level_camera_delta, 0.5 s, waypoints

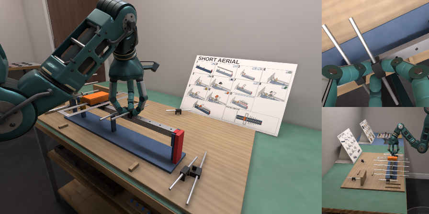R -82 190 430, 6 100 -6, 5 -6 -100, 15, tips 0 -13 151, 16 9 152, -13 8 151. Base. Camera 315, 2 38 93, 100 -5 0

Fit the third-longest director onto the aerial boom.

R500500500500500500504t500497500i502501501m497501500 B500500500
